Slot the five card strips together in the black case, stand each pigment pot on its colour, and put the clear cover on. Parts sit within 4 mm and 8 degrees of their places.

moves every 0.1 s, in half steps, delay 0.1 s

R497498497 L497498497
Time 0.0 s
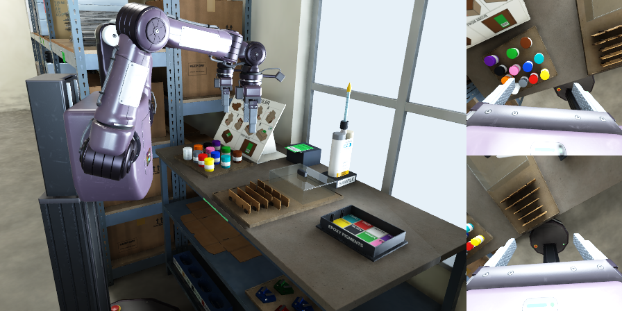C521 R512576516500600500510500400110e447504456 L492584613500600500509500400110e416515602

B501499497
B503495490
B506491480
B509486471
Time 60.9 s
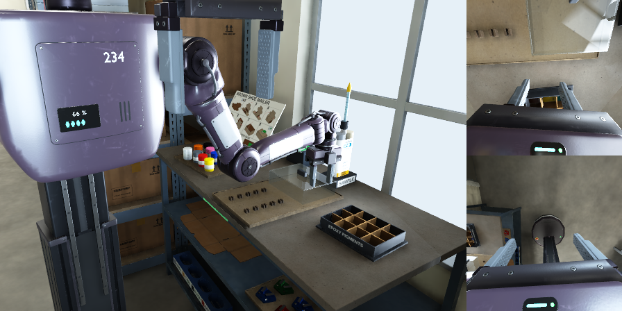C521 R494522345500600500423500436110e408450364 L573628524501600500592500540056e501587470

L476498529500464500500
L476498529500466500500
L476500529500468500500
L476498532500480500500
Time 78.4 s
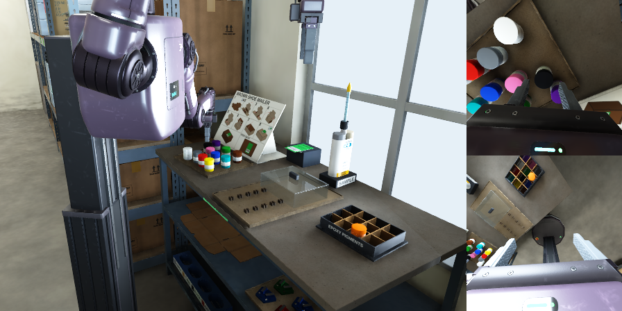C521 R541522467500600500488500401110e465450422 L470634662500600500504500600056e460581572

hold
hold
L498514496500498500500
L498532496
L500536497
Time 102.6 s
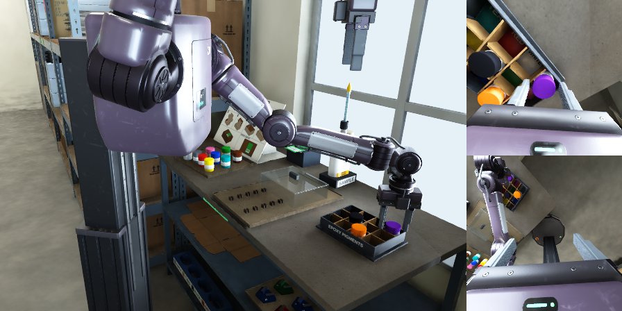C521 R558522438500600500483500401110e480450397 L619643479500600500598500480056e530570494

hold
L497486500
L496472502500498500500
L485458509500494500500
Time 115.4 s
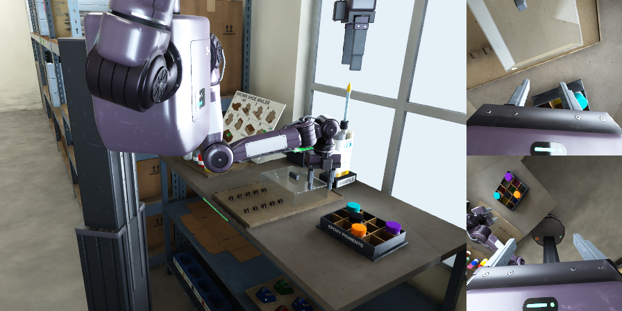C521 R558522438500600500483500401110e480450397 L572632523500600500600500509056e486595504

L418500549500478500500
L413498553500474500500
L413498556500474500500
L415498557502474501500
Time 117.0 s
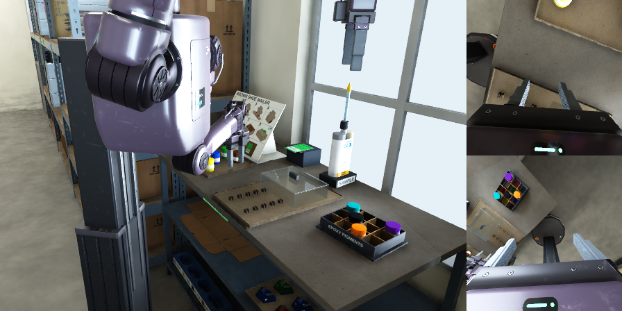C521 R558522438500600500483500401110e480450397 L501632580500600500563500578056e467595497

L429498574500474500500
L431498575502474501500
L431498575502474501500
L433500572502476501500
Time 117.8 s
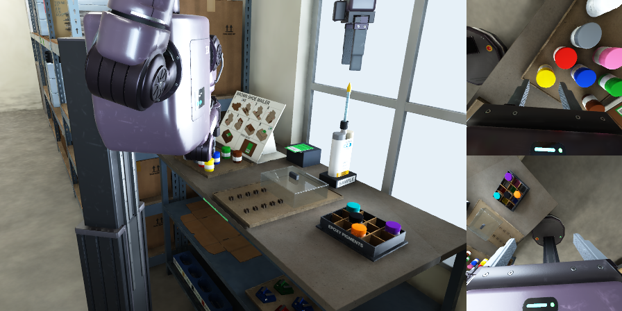C521 R558522438500600500483500401110e480450397 L475634608500600500537500593056e471594519

hold
hold
hold
hold
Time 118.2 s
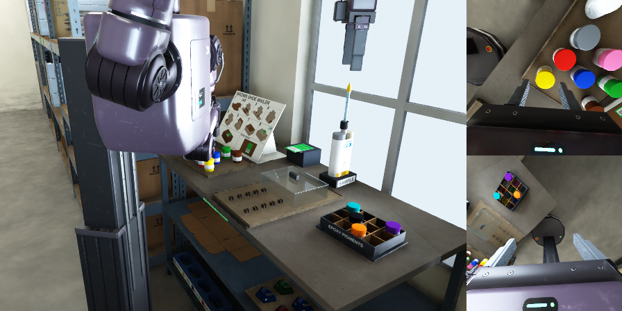C521 R558522438500600500483500401110e480450397 L475634609500600501537499593056e471594520

L497500500
hold
hold
hold
L500514500
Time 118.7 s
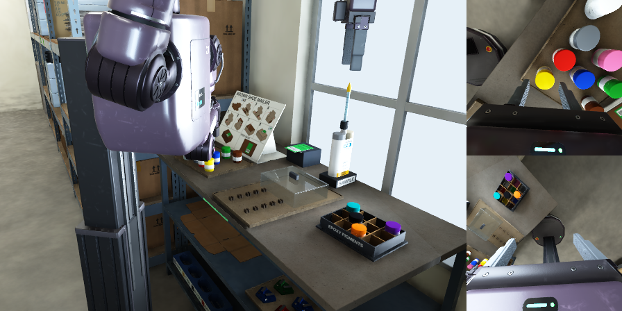C521 R558522438500600500483500401110e480450397 L475634609500600501537499593056e471594520

L503532500497500500500
L501536498
L500530500500500500478
L498520499
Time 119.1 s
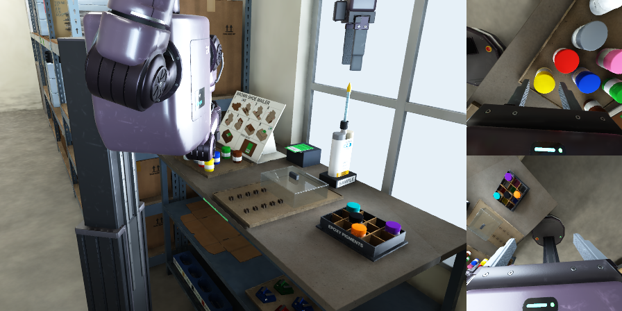C521 R558522438500600500483500401110e480450397 L475640609500600499537501593056e472594520

hold
hold
L497498497
hold
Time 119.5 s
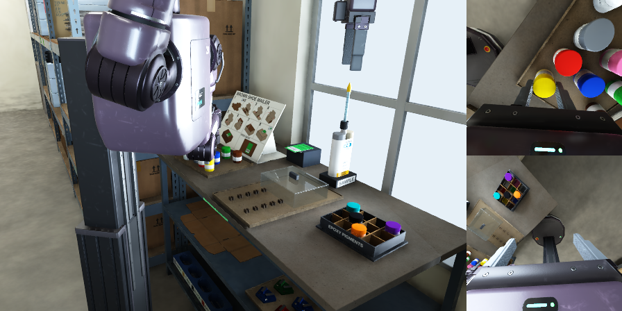C521 R558522438500600500483500401110e480450397 L475642609500600500537500593041e473594520

hold
L498498499500500500492
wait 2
L498488499501502498490
L500474497501504498500
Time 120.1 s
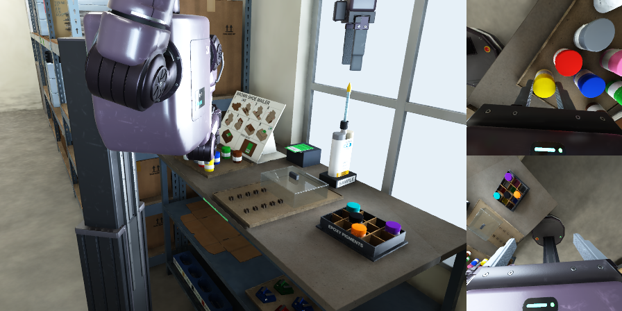C521 R558522438500600500483500401110e480450397 L475642609500600500537500593041e473594520

L506452489500510500500
L516434480500518500500
L536434462500522500500e498506480
L553446445500524500500
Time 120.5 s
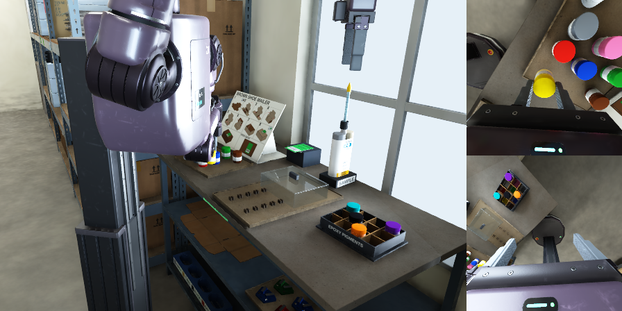C521 R558522438500600500483500401110e480450397 L478631606500600501546500589041e471594519

L564462434500526500500
L571478429498526499500
L572490427498526499500
L571498429498526499500
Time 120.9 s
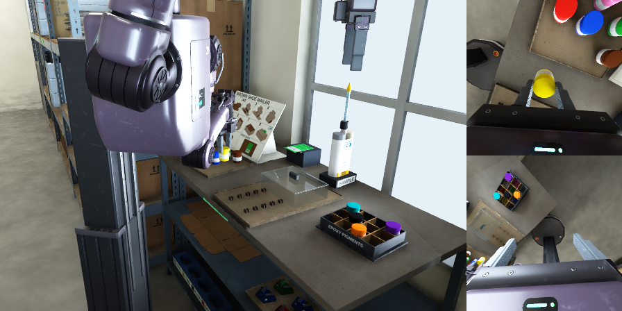C521 R558522438500600500483500401110e480450397 L494624592500600501563500578041e471596510

L572500427498526499500
L572498427500526500500
L571498429500524500500
L572500427498524499500
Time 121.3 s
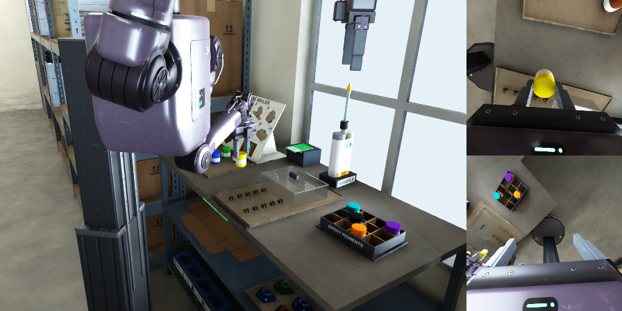C521 R558522438500600500483500401110e480450397 L510624576499600501577500563041e468596501

L572498427498526499500
L572498427498526499500
L571498429500526497500
L571498429501526498500
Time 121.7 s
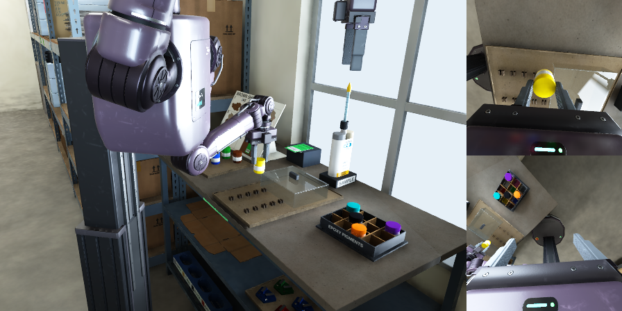C521 R558522438500600500483500401110e480450397 L527624560500600500588500547041e466595498

L572498427500526500500e515500507
L571498429498526499500
L574498429498526499500
L574498429500526500500
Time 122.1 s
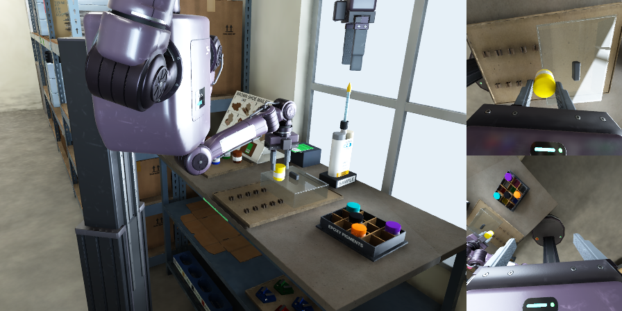C521 R558522438500600500483500401110e480450397 L544624544500600500596500528041e468595500

L571498429500524500500
L571498429500524497500
L572498427500526497500
L571498426498526499500
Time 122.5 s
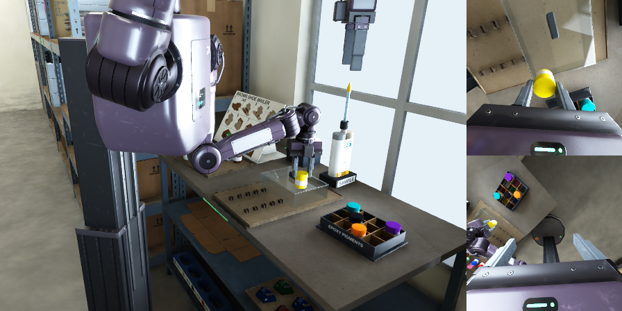C521 R558522438500600500483500401110e480450397 L561624528500600501600500509041e476596503

L572496427498526499500
L572498427500526500500
L571500429500526500500
L568504432500524497500
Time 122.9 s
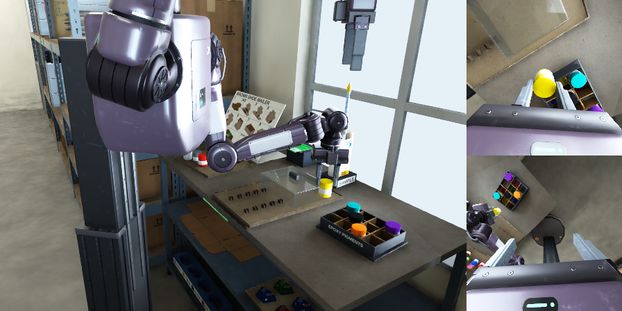C521 R558522438500600500483500401110e480450397 L578624512499600501599501488041e489594504

L551512446500514497500
L531516466
L513510485
hold
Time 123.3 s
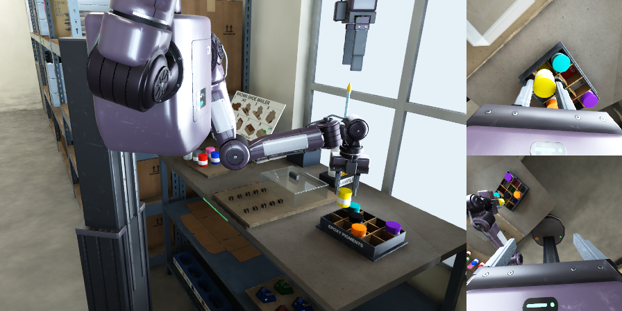C521 R558522438500600500483500401110e480450397 L588627502500600501598500479041e499592502

L497498497
hold
hold
hold
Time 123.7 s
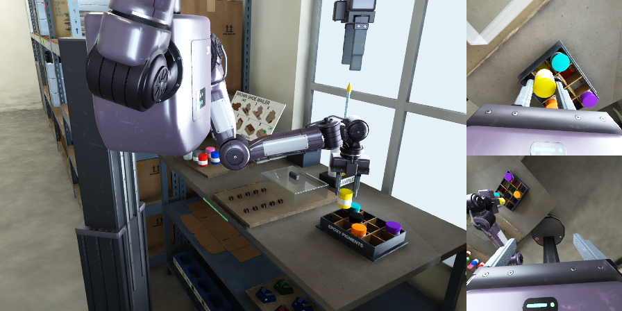C521 R558522438500600500483500401110e480450397 L588627502500600500598500480041e499591502

L498516499
L498538499
L497552500
L497554500500500500500
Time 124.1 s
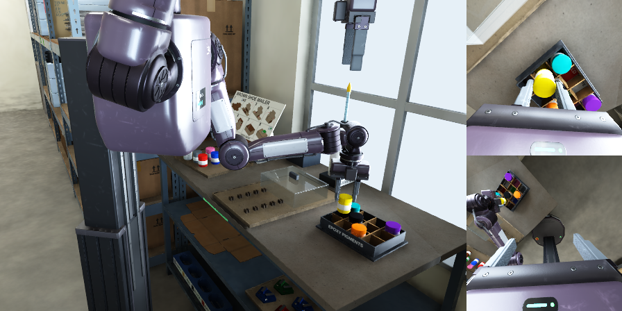C521 R558522438500600500483500401110e480450397 L589633502500600500598500480041e499592502

L498544499
L498530499
L497516497
L497506497500500500515
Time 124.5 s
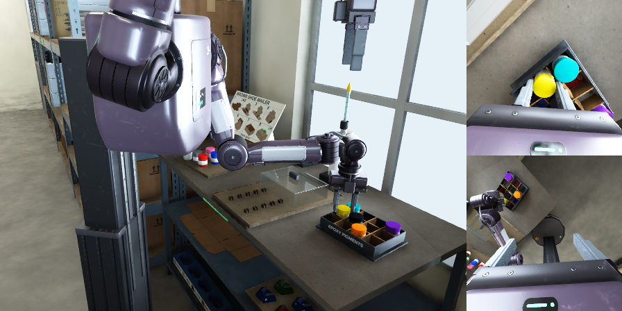C521 R558522438500600500483500401110e480450397 L589643502500600500598500480041e498592503

hold
hold
hold
hold
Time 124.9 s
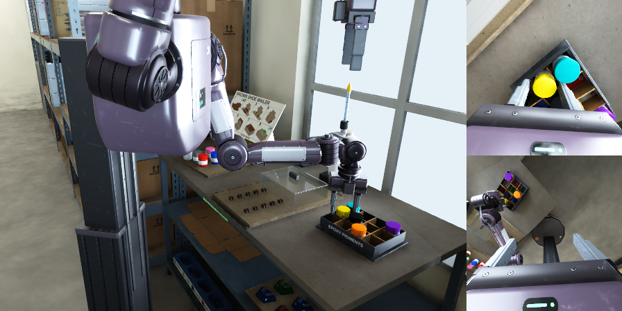C521 R558522438500600500483500401110e480450397 L589643502500600500598500480056e498592503

hold
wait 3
L497474500500498500500
L495452503500494500500
L485448521500486500500
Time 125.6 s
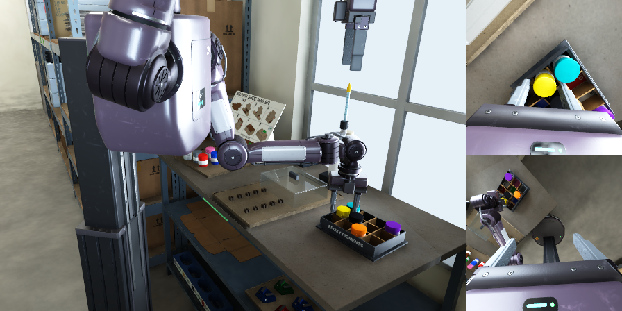C521 R558522438500600500483500401110e480450397 L589641502500600500598500480056e498592503

L471458541500482500500
L457474565500478500500
L447492584500474500500
L442498590500474500500e464510507
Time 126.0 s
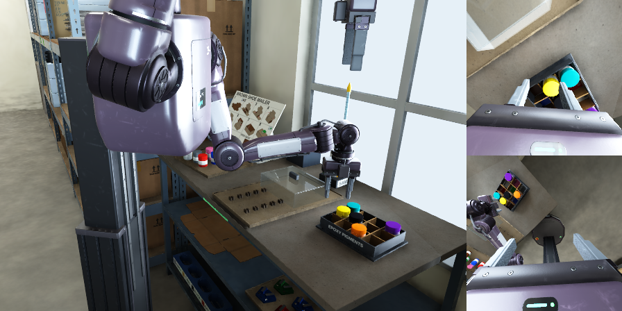C521 R558522438500600500483500401110e480450397 L583632511500600500600500493056e494593504

L442498590500474500500e466508503
L444500588502472501500e471504507
L444500588502472501500e474502510
L442498590500474500500
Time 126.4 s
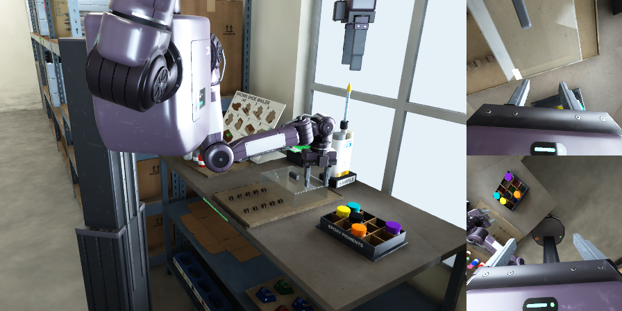C521 R558522438500600500483500401110e480450397 L570633532500600500599500515056e485595505

L442498590500474500500
L442498590502474501500
L442498590503474500500
L444496591503472500500
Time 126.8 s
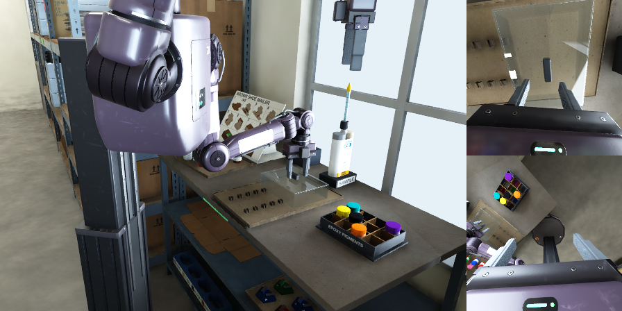C521 R558522438500600500483500401110e480450397 L558633552500600499594500535056e481595507

L444498588500472500500
L444498588500474500500
L444498588502474501500
L444496591502474501500
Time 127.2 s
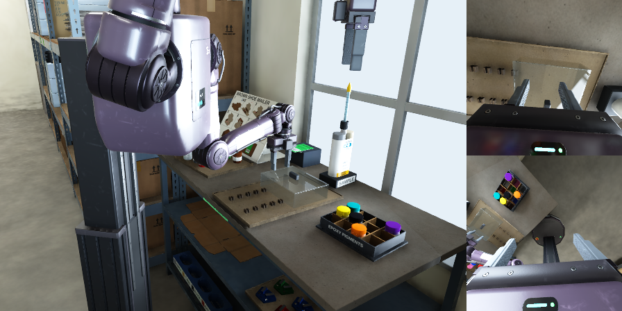C521 R558522438500600500483500401110e480450397 L545633572500600499584500554056e481595510

L442498590500474500500
L442498590500472500500
L444498588503472500500
L444498588503474500500
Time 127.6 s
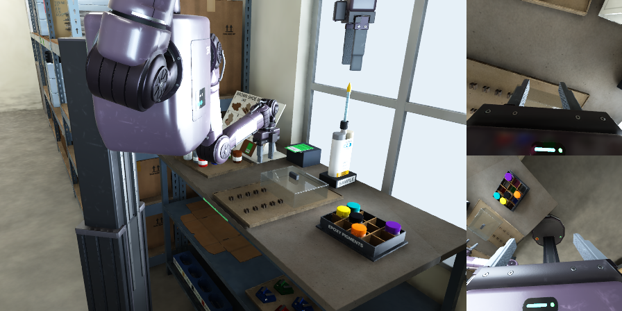C521 R558522438500600500483500401110e480450397 L532633593500600499571501570056e483594519

L444498588500474500500
L444496591500474500500
L442496590502474501500
L444498588502472501500
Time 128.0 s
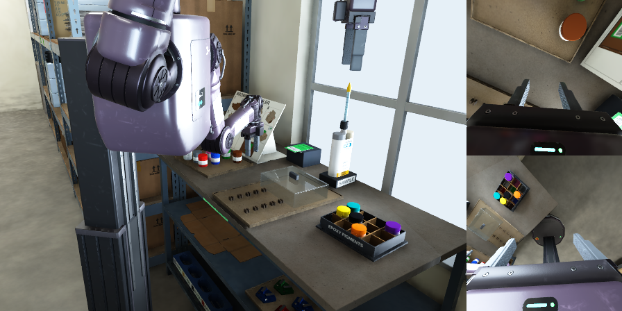C521 R558522438500600500483500401110e480450397 L520633613500600499555500583056e485590531

L446498585503474500500
L456502567501482498500
L469506544500490500500
L484504520502496501500
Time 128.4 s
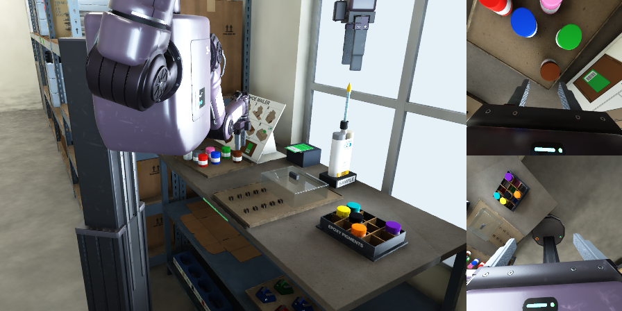C521 R558522438500600500483500401110e480450397 L508633632501600499539500592056e486582544

L493500505
hold
hold
hold
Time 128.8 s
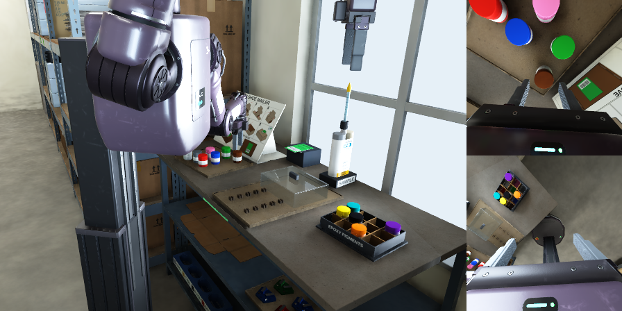C521 R558522438500600500483500401110e480450397 L506634635500600500537500593056e486581547

hold
L497516497
L497532497500498500500
L497534497
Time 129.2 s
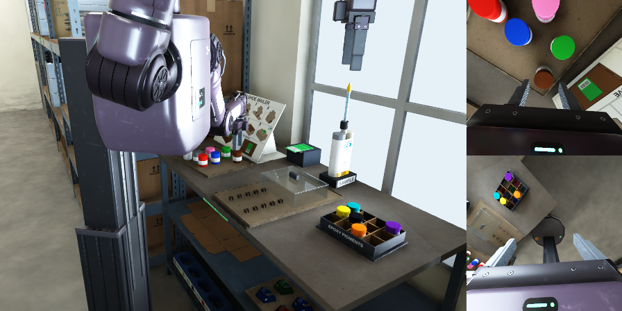C521 R558522438500600500483500401110e480450397 L506636635500600500538500593056e486581546

L498528499503500500478
L498518499
L497506497500500500500
hold
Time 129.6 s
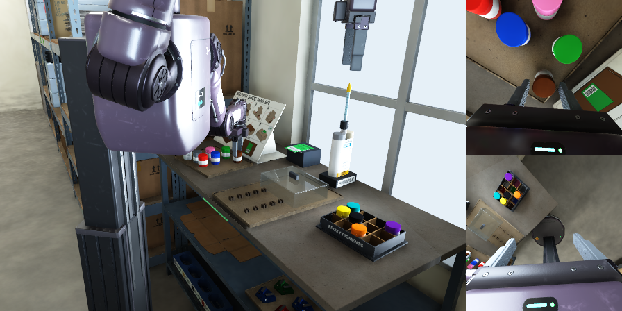C521 R558522438500600500483500401110e480450397 L506642635500600501537499593056e486581546

L498498499
hold
hold
L498498499500500500492
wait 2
L498488496500502500490
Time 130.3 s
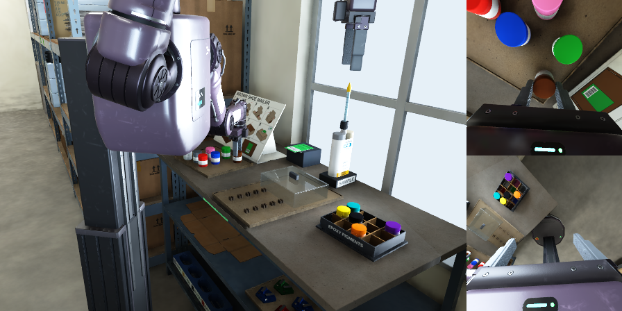C521 R558522438500600500483500401110e480450397 L506642635500600500537500593041e486581546

L499472494500504500500
L501450486501510498500
L504432473500516500500
L513432446500522500500
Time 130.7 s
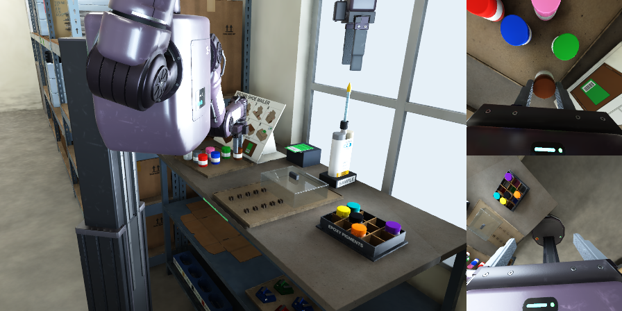C521 R558522438500600500483500401110e480450397 L507637633500600501541499591041e486582545

L522446422498526499500
L526464411497526500500
L526478411499524502500e495528439
L519492433500516500500
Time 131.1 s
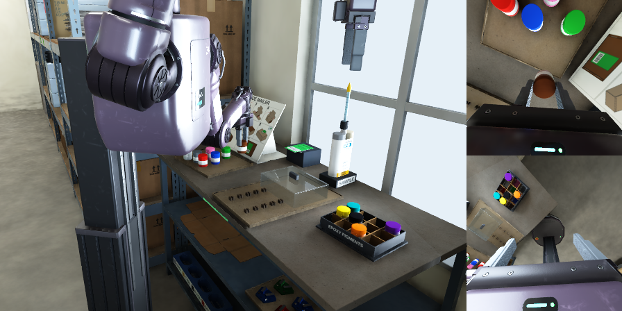C521 R558522438500600500483500401110e480450397 L512625618500600501557500582041e483588534

L514498452498512499500
L513498449498514499500
L519500436500516500500
L527500416500520500500
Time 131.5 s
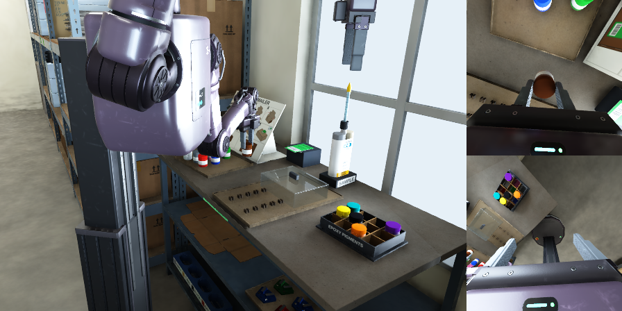C521 R558522438500600500483500401110e480450397 L516624605500600500566500575041e482592524

L532498404500524500500
L535498400500526500500
L538498402498526499500
L539498405497526500500
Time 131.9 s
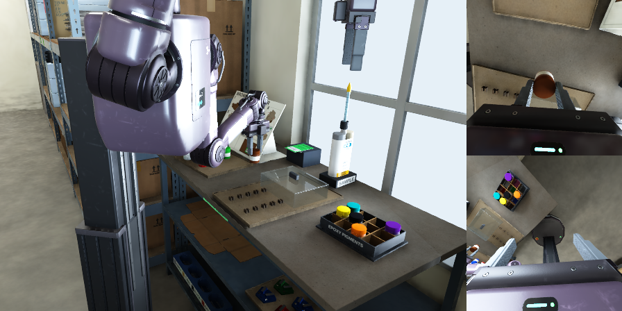C521 R558522438500600500483500401110e480450397 L524624585500600501578499562041e478595511

L540498406497526500500
L543500406500526500500
L544498405500526500500e487500469
L546498406498526499500
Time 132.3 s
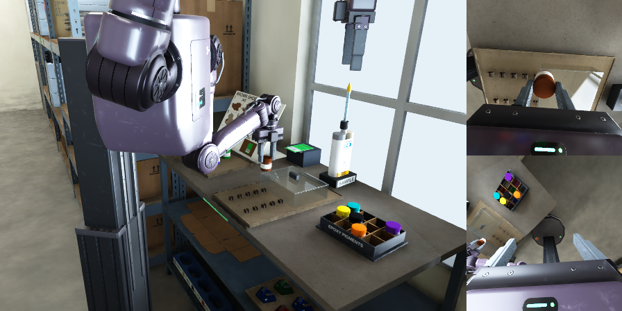C521 R558522438500600500483500401110e480450397 L534624564500600501589500545041e473596502

L547498407498526499500
L548498410500524500500
L549498411498524499500
L554498412498526499500
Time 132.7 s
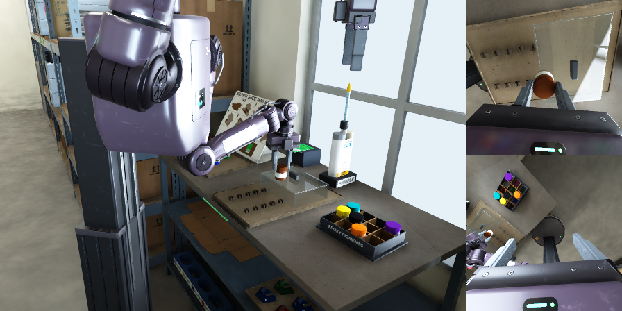C521 R558522438500600500483500401110e480450397 L545624543500600501596500526041e471596498

L556498412500526500500
L556498412500526500500
L555498413498526499500
L557498415498526499500
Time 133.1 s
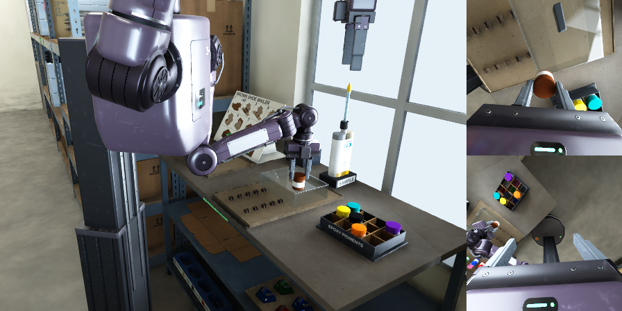C521 R558522438500600500483500401110e480450397 L558624524500600501600500506041e474596500

L560498414498526499500
L560500414498526499500
L556504419500524500500
L542512439500514500500
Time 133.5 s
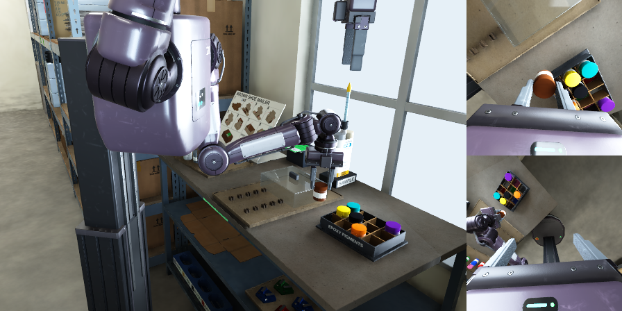C521 R558522438500600500483500401110e480450397 L571624505500600500599500486041e485595500

L527516460
L511510480
L501502493500500497500
hold
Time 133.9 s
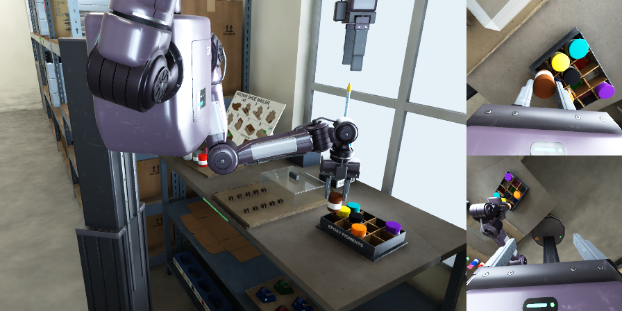C521 R558522438500600500483500401110e480450397 L579627495499600500598501480041e491594499

hold
L499516502
L499538502
L497552500
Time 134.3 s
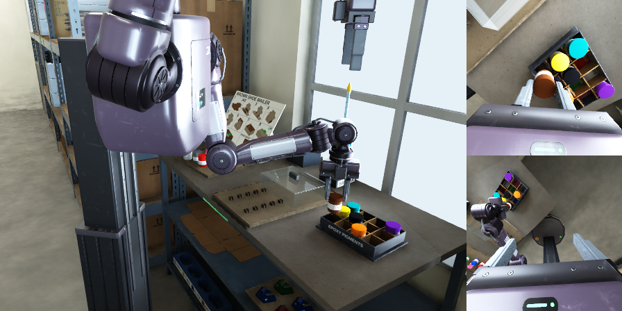C521 R558522438500600500483500401110e480450397 L579629495500600500598500480041e490594499

L497554500500500500500
L497544500
L497530500
L498516499
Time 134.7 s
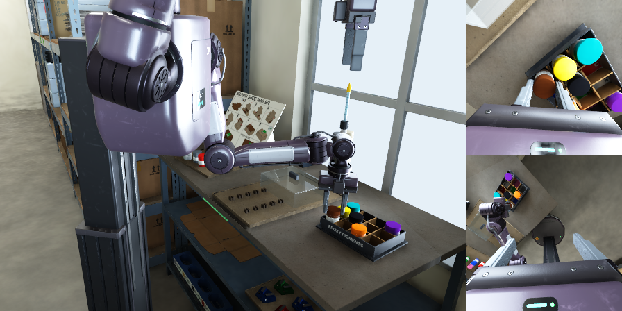C521 R558522438500600500483500401110e480450397 L579641496500600500598500480041e488595501

L498506499500500500515
hold
hold
hold
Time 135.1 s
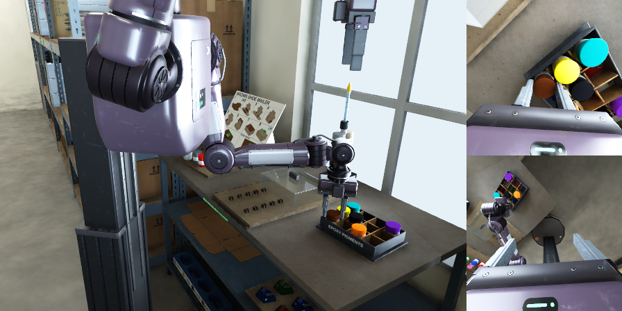C521 R558522438500600500483500401110e480450397 L579643496500600500598500480041e488595501

hold
L497498497
hold
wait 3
L497476500500498500500
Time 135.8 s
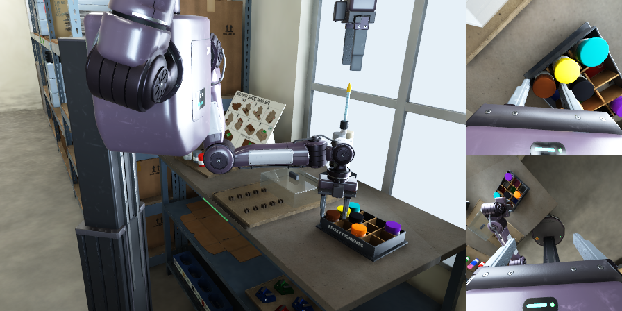C521 R558522438500600500483500401110e480450397 L578643496500600500598500480056e488595501

L495454503500494500500
L485448519500488500500
L470456537500482500500
L453474560500478500500e466504501
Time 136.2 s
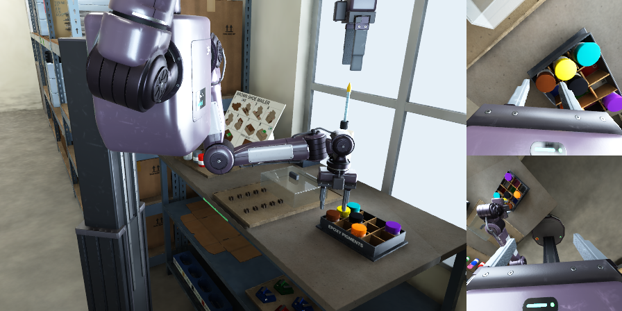C521 R558522438500600500483500401110e480450397 L577636498500600500599500485056e488595501

L441492578500478500500e454504499
L436500585500476500500e453504500
L436500585502474501500e456502500
L438498586502474501500e463500498
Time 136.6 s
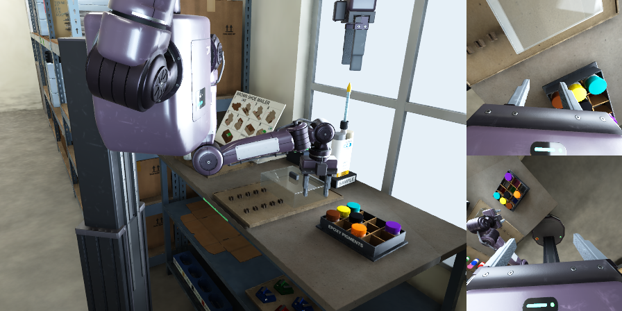C521 R558522438500600500483500401110e480450397 L565633514500600499600500502056e477596500

L439498584502476501500e468500495
L437498583503476500500
L436498585500474500500
L438498586500474500500
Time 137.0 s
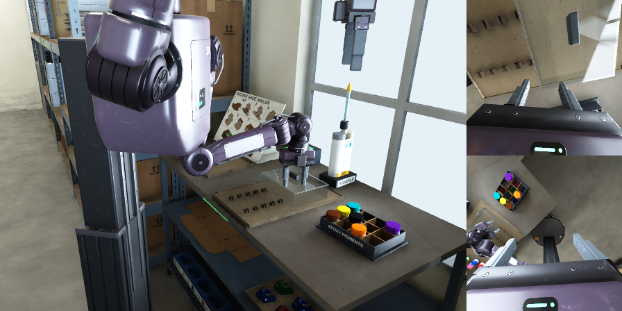C521 R558522438500600500483500401110e480450397 L551633533500600500598500522056e469595498

L437498583502476501500
L436498585502476501500
L438498586501474498500
L439500584501474498500
